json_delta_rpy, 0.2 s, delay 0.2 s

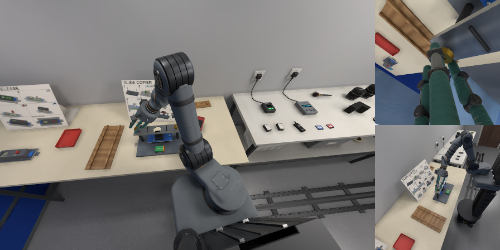R 490 351 165, 11 64 -76, -13 -75 -65, 33. Base. Head -13 54. Camera 11 151 760, 58 -14 -80, -23 -97 0

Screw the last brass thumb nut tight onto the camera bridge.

{"arm": {"position": {"x": -1.0, "y": 0.3, "z": 0.0}, "grip": 0.20}}
